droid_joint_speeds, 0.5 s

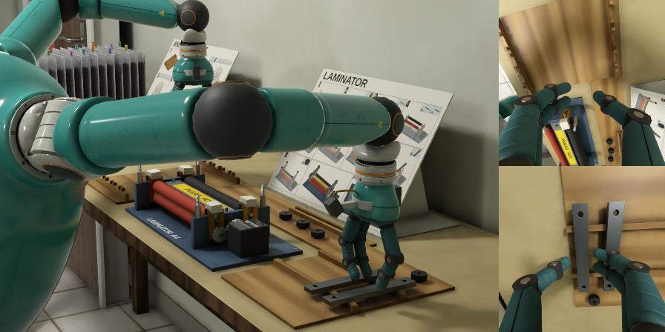R joints 89 103 -66 102 102 -81 -68, 466 -452 847, 0 0 -100, 0 100 0, 32, tips 0 -25 146, 12 24 146, -12 24 146. L joints 148 78 -113 99 -64 82 27, 522 262 953, -1 0 -100, 96 -27 -1, 32, tips 0 25 145, 12 -24 147, -12 -24 147. Torso joints 363. Base. Camera -274 -1378 1308, 48 84 -24, 87 -50 0

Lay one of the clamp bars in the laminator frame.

[-0.06, -0.02, -0.03, 0.01, -0.03, 0.08, 0.01, 0.74, 0.000, 0.000, 0.000, 0.000, 0.000, 0.000, 0.000, 0.000, 0.000, 0.00, 0.00, 0.00, 0.00, 0.00, 0.00, 0.00, 0.75, 0.000, 0.000, 0.000, 0.000, 0.000, 0.000, 0.000, 0.000, 0.000, 0.000, 0.000, 0.000, 0.000]
